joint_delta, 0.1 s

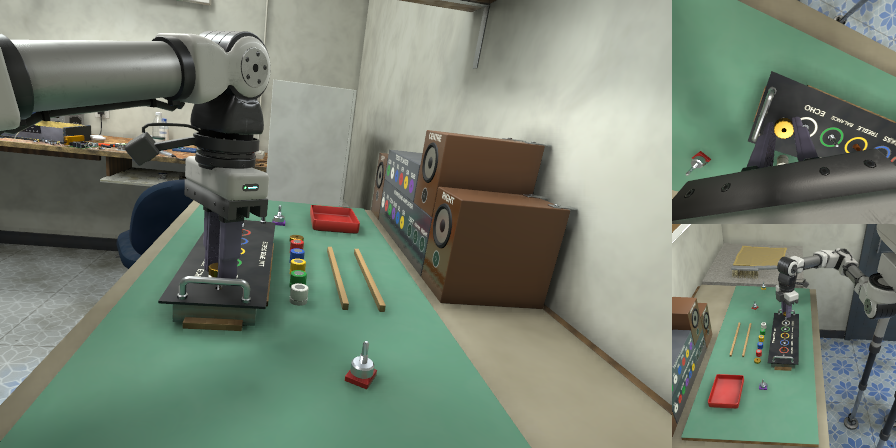R joints 85 94 -75 124 -78 101 -164, 593 -148 76, -1 -1 -100, -43 90 0, 24. Torso joints 571. Base. Camera 579 -616 272, 29 92 -27, 95 -27 12

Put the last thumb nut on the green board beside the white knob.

R499504506497506503500476 B500500500
